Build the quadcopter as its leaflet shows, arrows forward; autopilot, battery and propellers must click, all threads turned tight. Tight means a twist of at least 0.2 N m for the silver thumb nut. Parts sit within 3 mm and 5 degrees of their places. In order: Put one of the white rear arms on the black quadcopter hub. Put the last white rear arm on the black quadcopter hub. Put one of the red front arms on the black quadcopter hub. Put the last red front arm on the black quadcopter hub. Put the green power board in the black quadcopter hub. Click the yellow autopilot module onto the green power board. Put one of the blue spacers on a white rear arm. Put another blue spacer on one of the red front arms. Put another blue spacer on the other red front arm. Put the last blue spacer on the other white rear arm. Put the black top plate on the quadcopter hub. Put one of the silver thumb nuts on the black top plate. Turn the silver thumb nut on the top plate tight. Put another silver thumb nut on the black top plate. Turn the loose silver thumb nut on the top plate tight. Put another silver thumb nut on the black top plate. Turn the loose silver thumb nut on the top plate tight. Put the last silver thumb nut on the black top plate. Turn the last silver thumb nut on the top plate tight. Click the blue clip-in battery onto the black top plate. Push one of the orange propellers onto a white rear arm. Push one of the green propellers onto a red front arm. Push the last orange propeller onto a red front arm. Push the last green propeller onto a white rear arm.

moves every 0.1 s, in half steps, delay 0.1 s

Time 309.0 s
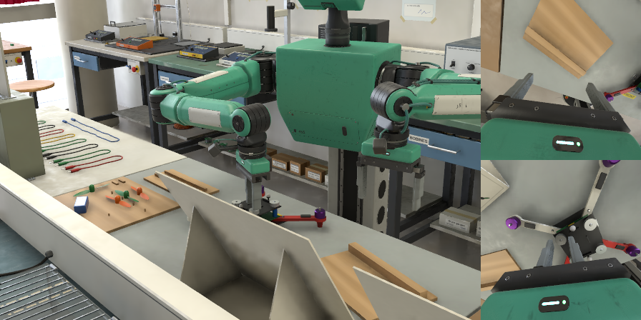C519 R501648591500600500439500579030e445600665 L573629544501600500420501561110e660582574

R500504504500388500500
R500510502500388500500
R498512502500388500500
R500512504500394500500
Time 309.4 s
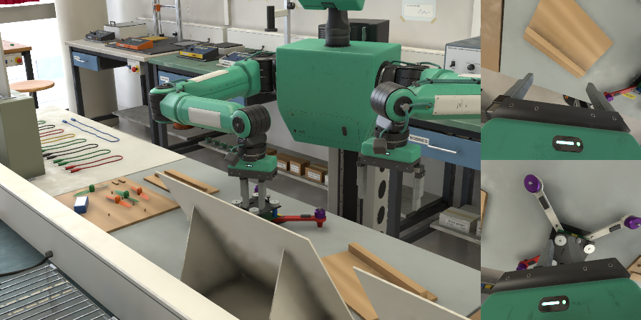C519 R501650591500600500400500506030e445599665 L573629544501600500420501561110e660582574

R500508504500434500500
R500502502500478500500
hold
R500498504500500500500
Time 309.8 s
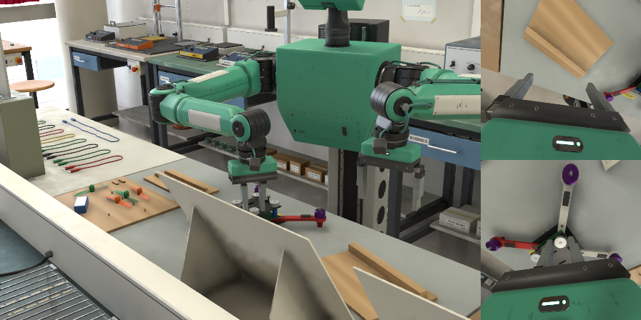C519 R501651591500600500403500477030e445600665 L573629544501600500420501561110e660582574

R500498504500508500470
R500498502498550500500
R500498502498594500500
R498498502500612500500
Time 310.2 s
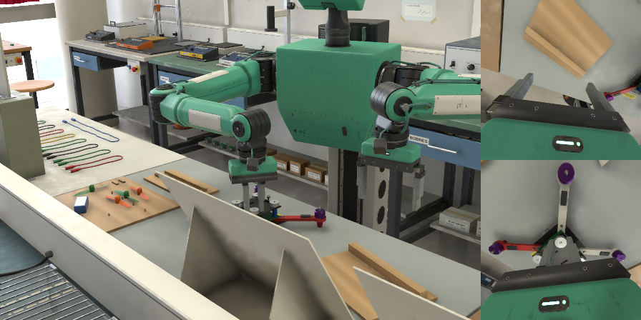C519 R501651591500600500400500502023e445600665 L573629544501600500420501561110e660582574

R498498502500616500500
R498498502500618500500
R498498502500618500500
R498498502498616500500e504518498
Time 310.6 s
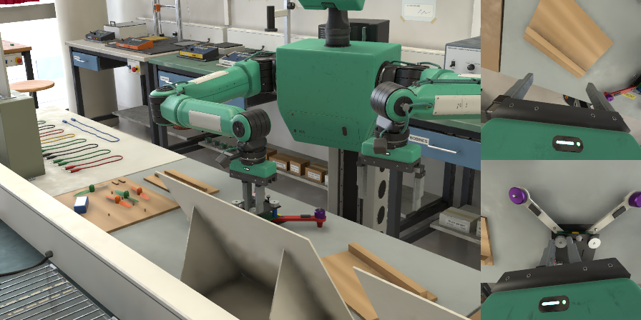C519 R501651591500600500438500579023e445601665 L573629544501600500420501561110e660582574

R498498502498616500500
R498498502500618500500
R498498504500618500500
R498498504498616500500
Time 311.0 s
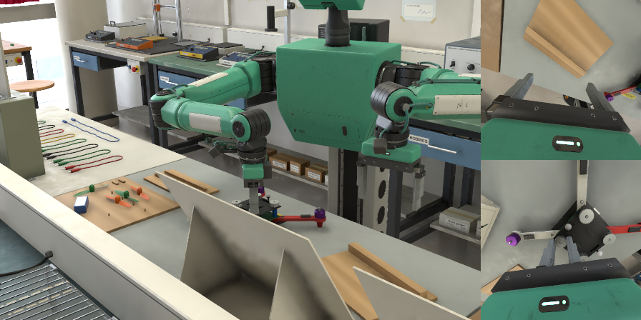C519 R501651591500600501522500598023e446604665 L573629544501600500420501561110e660582574

R498498504500616500500
R500498502500618500500
R500498502500618500500
R500498504500618500500
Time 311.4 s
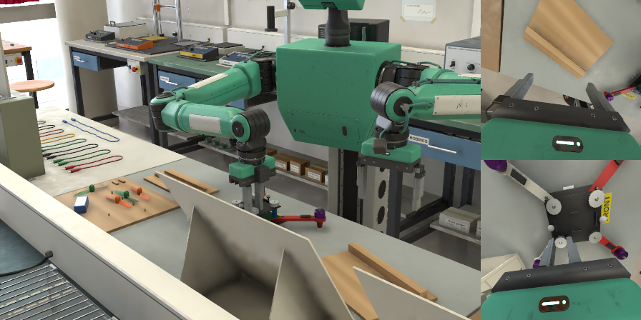C519 R501651591500600500589500545023e446606665 L573629544501600500420501561110e660582574

R500498504500618500500
R500498504500618500500
R500498504500618500500
R500498502500618500500
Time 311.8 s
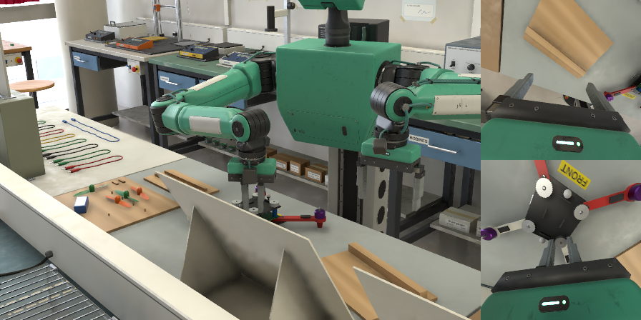C519 R501651591500600500592500460024e446608665 L573629544501600500420501561110e660582574

R500498502500620500500
R500498502500620500500
R502498502500616500500
R502498502500604500500
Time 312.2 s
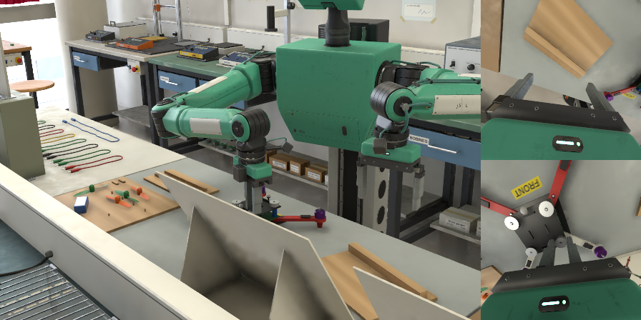C519 R500651591500600500528500404024e447611665 L573629544501600500420501561110e660582574

R502498502498590500500
R500498502500582500500
R498498502500576500500
R500498502500550500500
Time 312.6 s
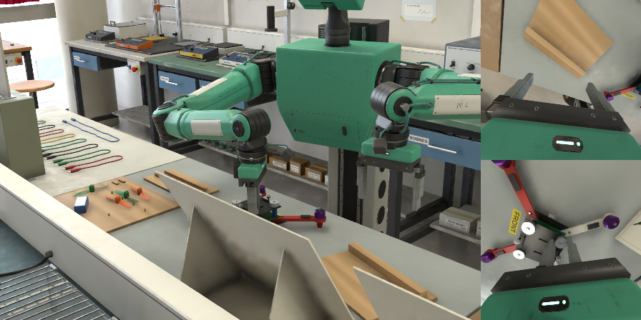C519 R501651591500600501463501407024e448614665 L573629544501600500420501561110e660582574

R500498502
hold
hold
R500498502498500500510
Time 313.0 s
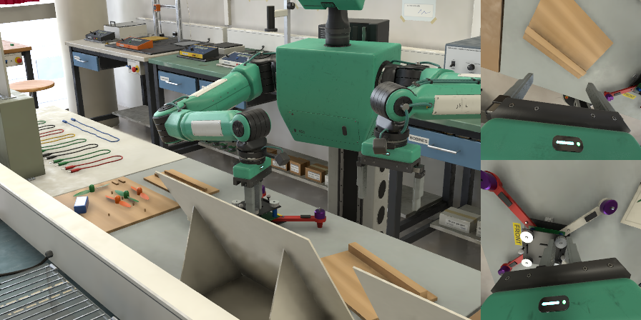C519 R501651591500600501450500414023e448614665 L573629544501600500420501561110e660582574

R500498502498500500507
hold
hold
hold
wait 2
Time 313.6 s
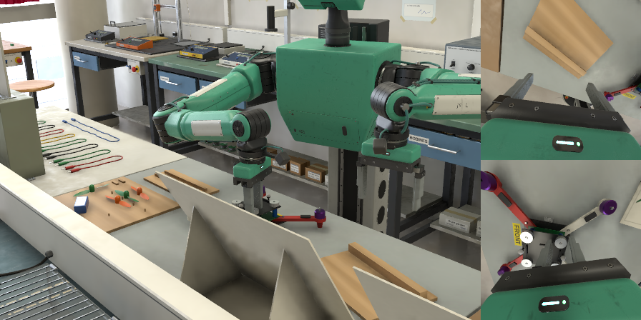C519 R501651591500600500450500414030e448614665 L573629544501600500420501561110e660582574

hold
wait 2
R500494504
R498486504
R494472504500498500500
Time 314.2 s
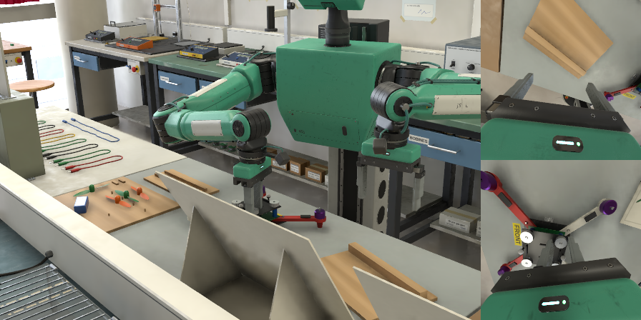C519 R501650591500600500450500413030e448613665 L573629544501600500420501561110e660582574

R486462508500494500500e490466500
R470466514500484500500e476454512
R450476520500474500516
R428486529500464500500
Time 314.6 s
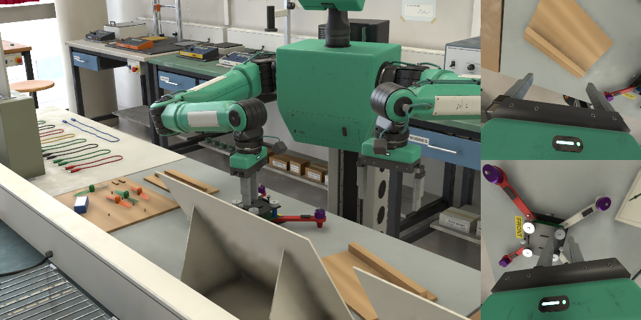C519 R496644593500600500458500409034e443606669 L573629544501600500420501561110e660582574

R410494537500454500500
R396498543500444500500
R388498545500440500500
R386498545502440500500
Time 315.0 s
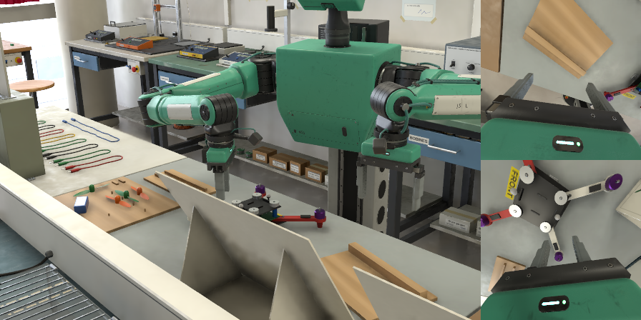C519 R476643601500600500494500400046e431605684 L573629544501600500420501561110e660582574

R386498545502440500500
R386498545500440500500
R386498545500440500500
R386500545500438502500
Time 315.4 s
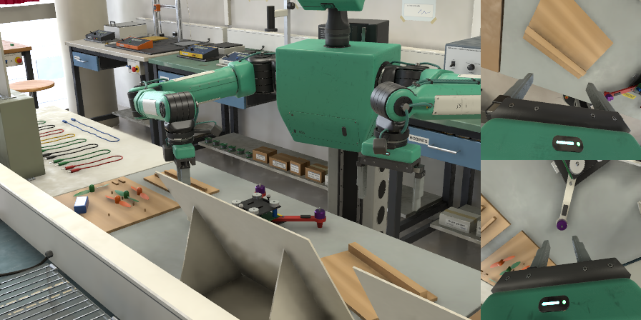C519 R448643612500600500543500410046e423604700 L573629544501600500420501561110e660582574

R386500545500438502500
R386498545500440500500
R386498543500440500500
R388498543500438502500
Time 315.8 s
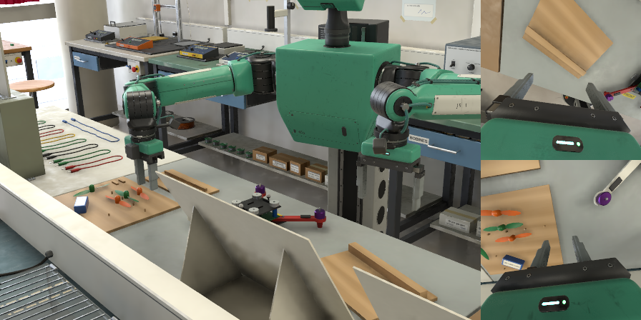C519 R426643620500600500575500434046e418602713 L573629544501600500420501561110e660582574

R388498545500438502500
R388498545500440500500
R390500543500442500500
R398506539500446502500
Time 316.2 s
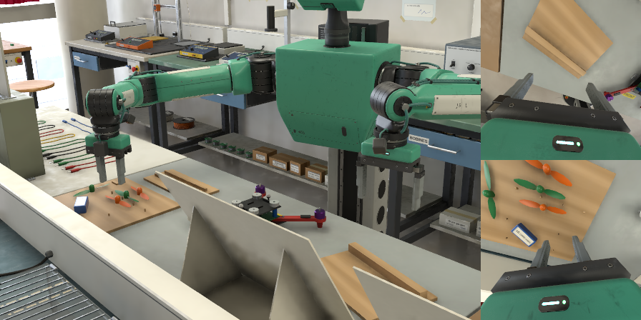C519 R401643630501600500597499475046e417601721 L573629544501600500420501561110e660582574

R412516535500450502500
R434528527500462502500
R454540520500474500500
R474542512500486500500
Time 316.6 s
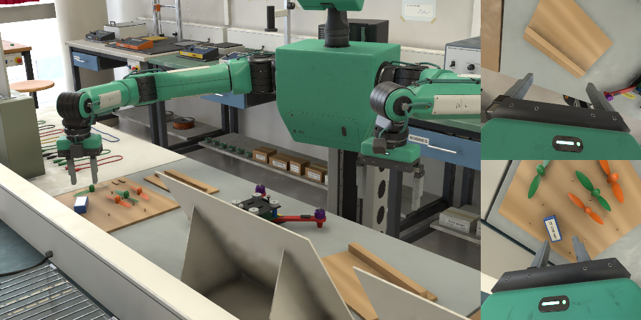C519 R383649637501600501600499509046e416602723 L573629544501600500420501561110e660582574

R490536506498494502500
R498522502
R500510502
R502504502500500500500
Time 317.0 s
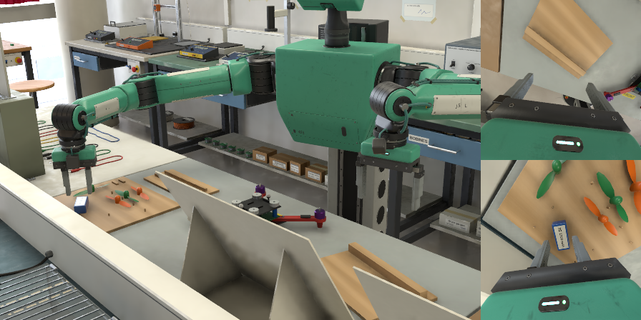C519 R381655638500600500599500512046e417604724 L573629544501600500420501561110e660582574

hold
hold
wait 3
R504498500
hold
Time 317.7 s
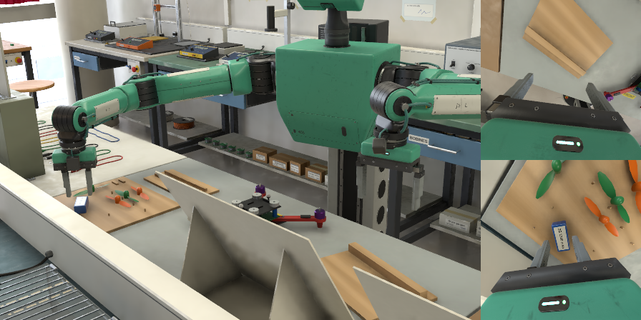C519 R381655638500600500599500512046e417605724 L573629544501600500420501561110e660582574

R502498500
hold
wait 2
R502500502
R502508502
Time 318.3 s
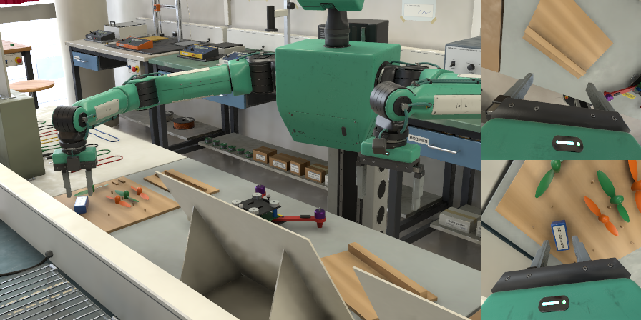C519 R381655637500600500599500512046e417605724 L573629544501600500420501561110e660582574

R502518502
R500526502
R500528502
R502522502
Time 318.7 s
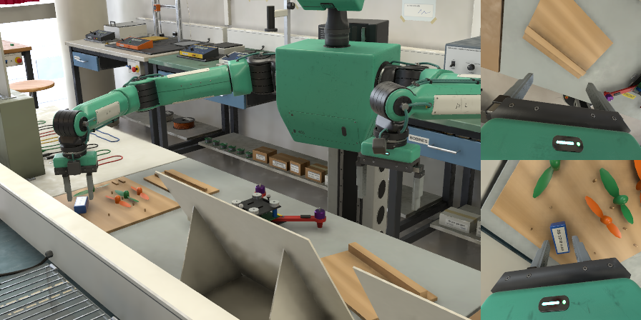C519 R381660637500600500599500512046e417607724 L573629544501600500420501561110e660582574

R502512502
hold
R500498502500500500460
R500498502500500500460
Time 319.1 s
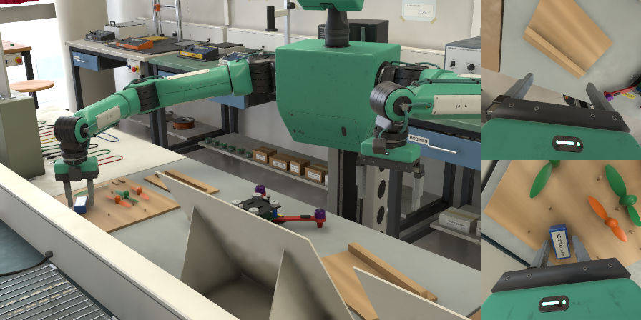C519 R381663637500600500599500512036e417607724 L573629544501600500420501561110e660582574

R502498500500500500464
hold
hold
R502494502
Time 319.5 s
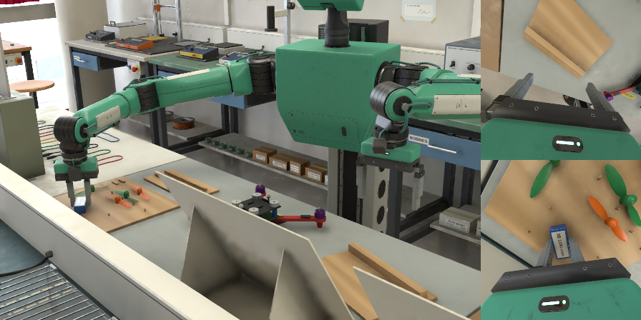C519 R381663637500600500599500512031e417607724 L573629544501600500420501561110e660582574

R502488502
R504472502
R508456500500502500500
R522440496500506500500
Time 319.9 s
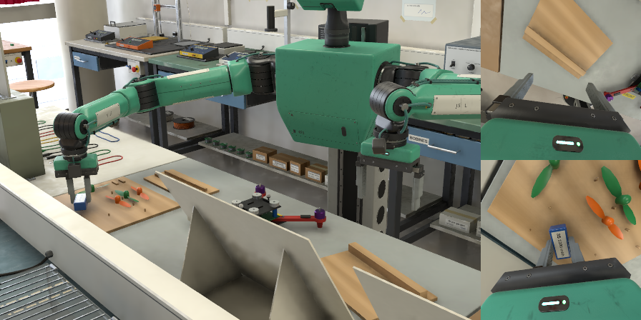C519 R382658637500600500599500511031e417606724 L573629544501600500420501561110e660582574

R540430492500508500500
R564430485500514500500
R584438479500520500500e500476488
R602454473500524500500
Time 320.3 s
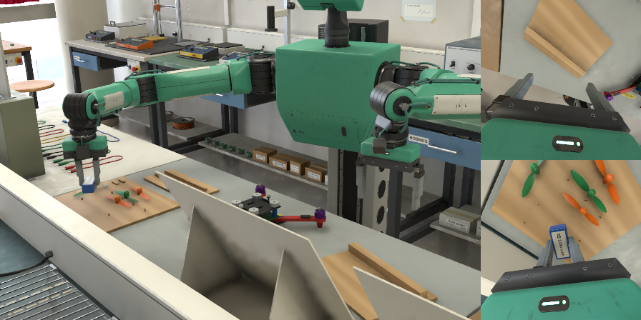C519 R398642633499600500600501498031e416600724 L573629544501600500420501561110e660582574

R612470471500526498500
R618484469500528498500
R620494469500530498500
R620498469500528498500
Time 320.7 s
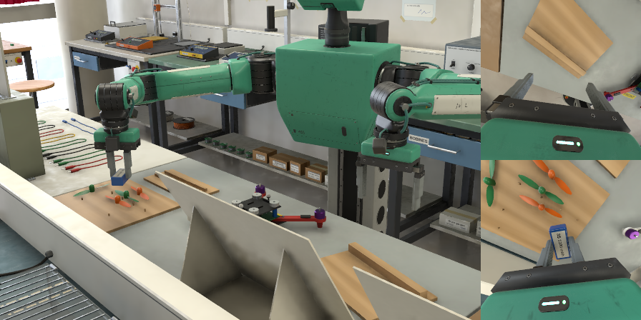C519 R423639625500600500597500477031e417600718 L573629544501600500420501561110e660582574

R620498471500528500500
R618498471500528500500
R618500471500528498500
R618498471500528498500
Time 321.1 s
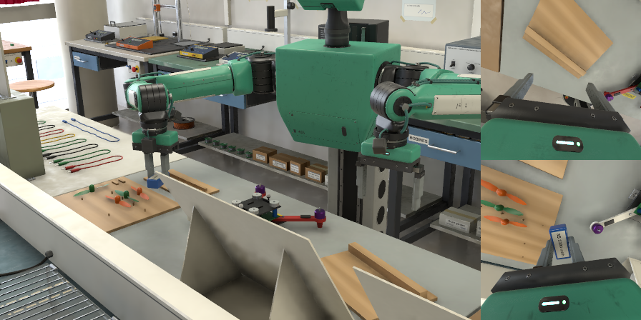C519 R449640618500600500590500457031e420602707 L573629544501600500420501561110e660582574

R618498471500528500500
R618498471500528500500e531500426
R616498471500530500500e535500426
R616496471498530498500e539500426
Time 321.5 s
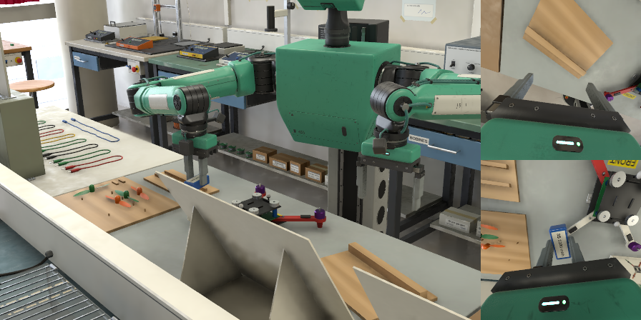C519 R474640611499600500579501438031e427602691 L573629544501600500420501561110e660582574

R614498471498528498500
R606498473500526500500
R594500477500522500500e543478438
R572506485500518500500e534476456
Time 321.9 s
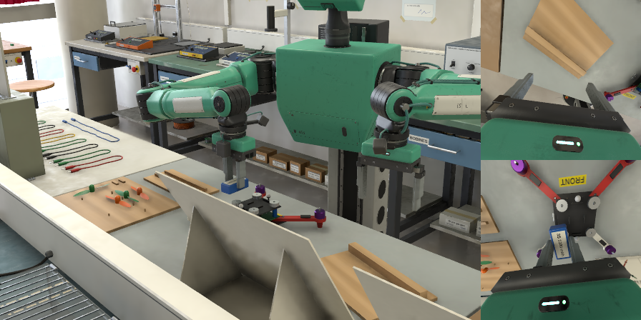C519 R495640605499600500567501426031e436600675 L573629544501600500420501561110e660582574

R550512492500512498500e526492470 Le496500498
R528524496500506498500
R512528498498504500500
R504520500
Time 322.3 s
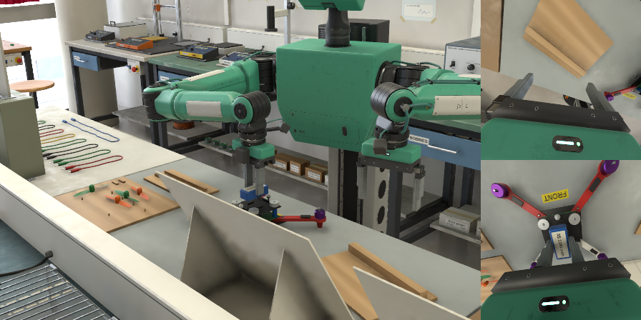C519 R502645603500600500562500421031e440600671 L573629544501600500420501561110e660582574

R500512504
hold
hold
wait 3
R498498504
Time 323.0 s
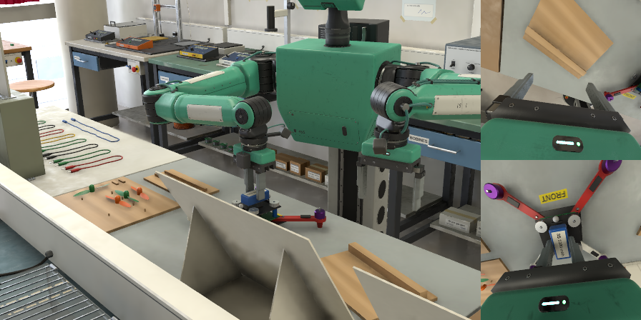C519 R502647603500600500562500422031e440601671 L573629544501600500420501561110e660582574

hold
hold
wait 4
R500500504504500496500
R500502504506498492500
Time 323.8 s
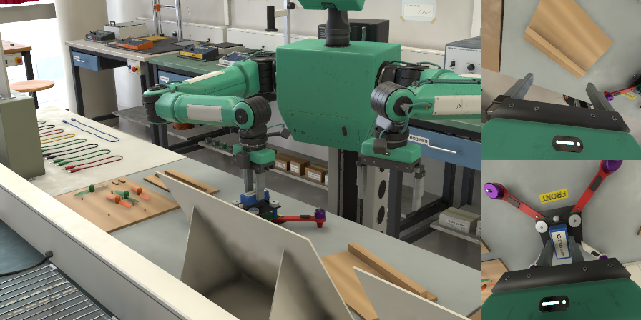C519 R502647603500600500562500422031e440602671 L573629544501600500420501561110e660582574

R500504504506498492500
R500504504506500494500
R500502502
R498500500500500498500
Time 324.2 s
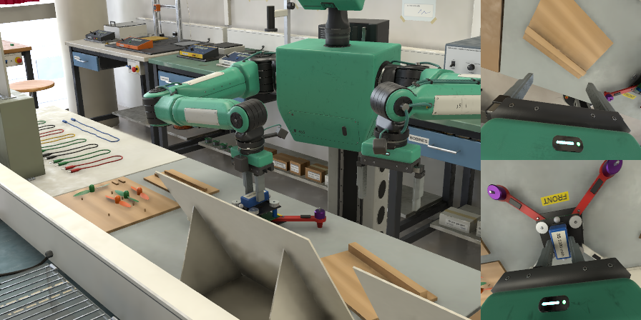C519 R502648603505600505563501422031e440603671 L573629544501600500420501561110e660582574

R496498500
R496498500498500500500
R498498500490500502500
R500500500482502502500
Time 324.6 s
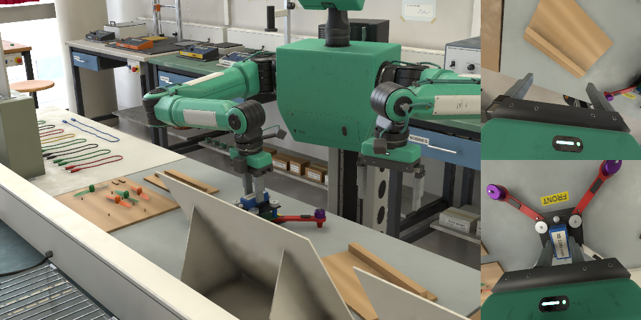C519 R502648603506600504563499422031e439604672 L573629544501600500420501561110e660582574

R500500502482502500500
R500500504484500496500
R498500506490500496500
R498500508496500498500
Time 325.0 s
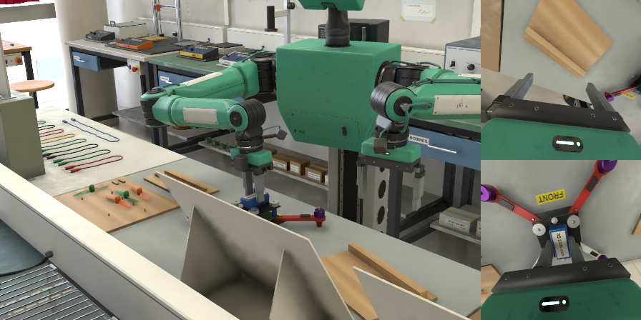C519 R502649603507599491562489422031e436605676 L573629544501600500420501561110e660582574

R498498506
R498498506502500502500
R500498504508500506500
R500500502514500512500
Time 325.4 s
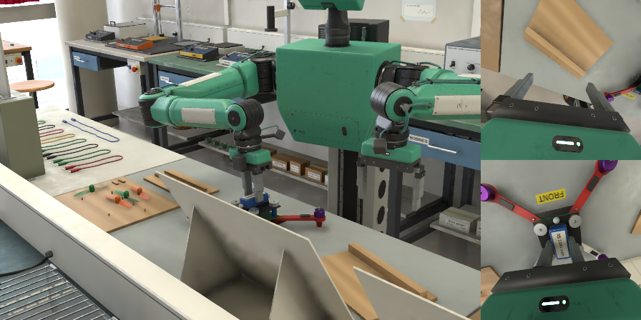C519 R501649603506599492562490422031e437605675 L573629544501600500420501561110e660582574

R502504502512500510500
R502504502508500506500
hold
R500500502
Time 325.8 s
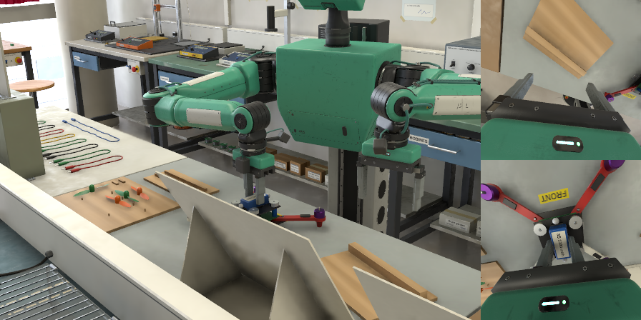C519 R502650603500600500562500422031e440603671 L573629544501600500420501561110e660582574

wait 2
R500504502
R500508502
R500514502
R500518502
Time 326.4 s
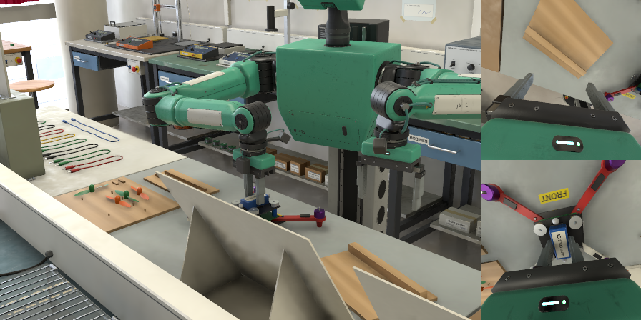C519 R502650603500600500563500422031e440603671 L573629544501600500420501561110e660582574

R500520502
R500522502
hold
R500520502
R500514502
R500508502
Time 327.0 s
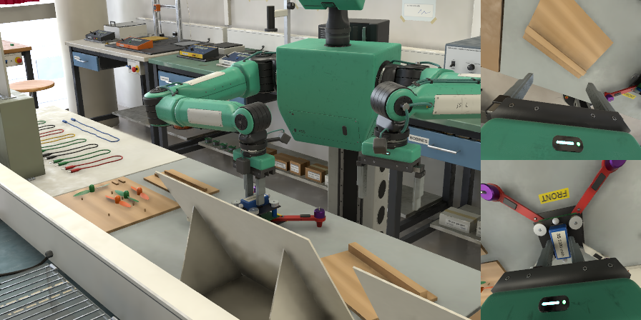C519 R502650603500600500563501422031e440604671 L573629544501600500420501561110e660582574

R500502502
R500494502
R500490502
R500486502
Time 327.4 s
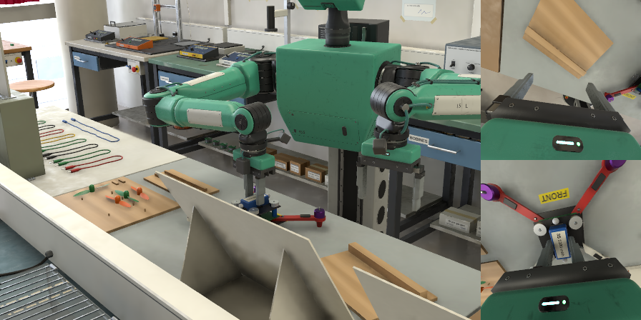C519 R502650603500600501563501422031e440603671 L573629544501600500420501561110e660582574

hold
R500490504
hold
hold
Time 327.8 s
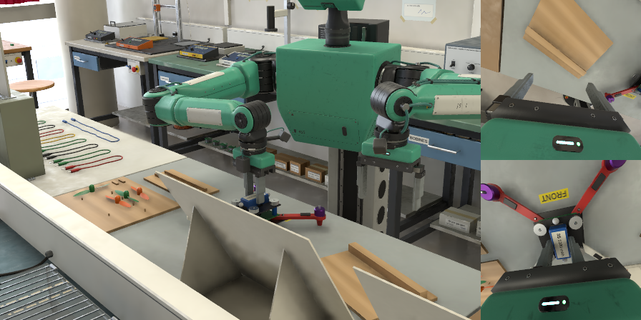C519 R502649603500600500562500422031e440603671 L573629544501600500420501561110e660582574

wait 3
R500498502
R500502502
R500502504
R500500504
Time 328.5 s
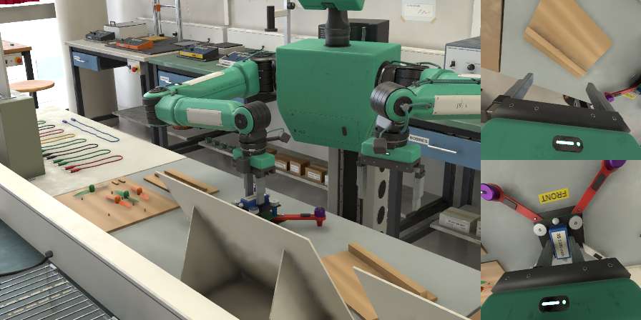C519 R502650603500600500563500422031e440603671 L573629544501600500420501561110e660582574

hold
R500498504500500500511
hold
hold
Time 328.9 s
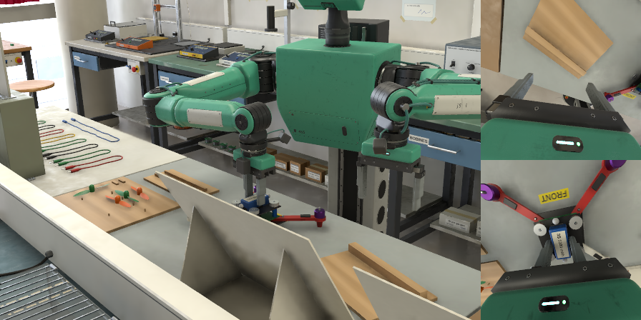C519 R502650603500600500563501422042e440603671 L573629544501600500420501561110e660582574

hold
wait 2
R500494502
R500488502
R500474502
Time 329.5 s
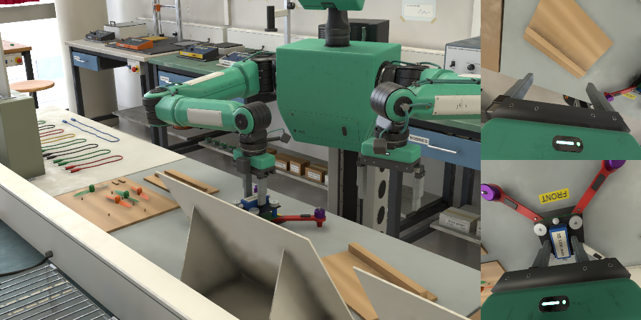C519 R502649603500600500563501422042e440603671 L573629544501600500420501561110e660582574

R498462504
R492458508
R482462516
R464476526498502500500
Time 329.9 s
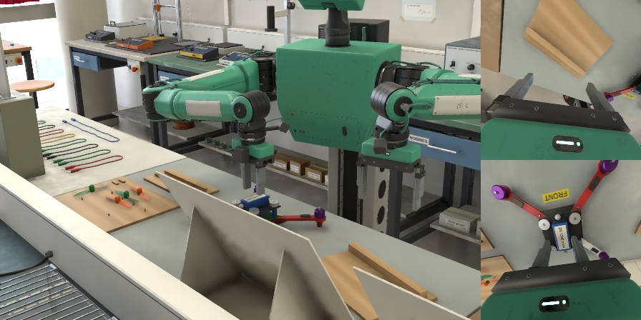C519 R500641604500600500563500422042e439599673 L573629544501600500420501561110e660582574

R446490536500504500486
R426496551
R415498559500502500500
R407498565500504500500
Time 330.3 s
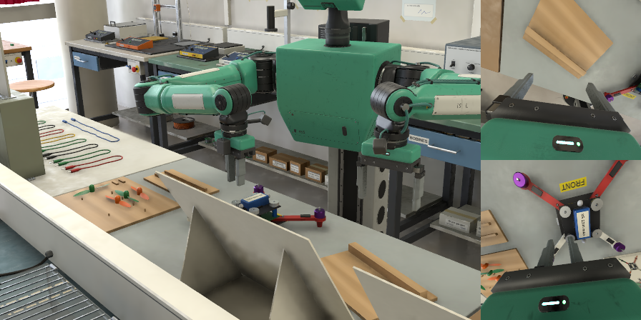C519 R485640614500600500561500421028e429599687 L573629544501600500420501561110e660582574

R403498567500504500500
R401500569500504500500
R403500569500504500500
R403498569502504500500
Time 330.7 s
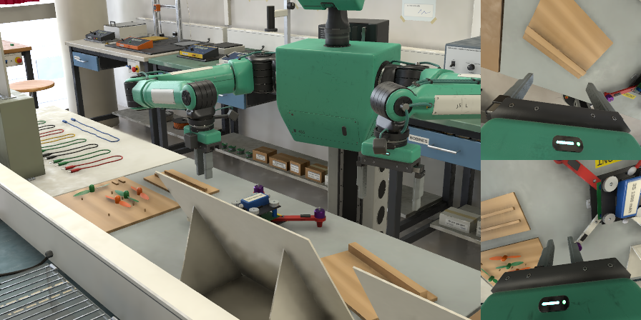C519 R464640629500600499558500419028e419599709 L573629544501600500420501561110e660582574

R401498567502504500500
R401498567500504500500
R403500567500504500500
R405504567e495492590
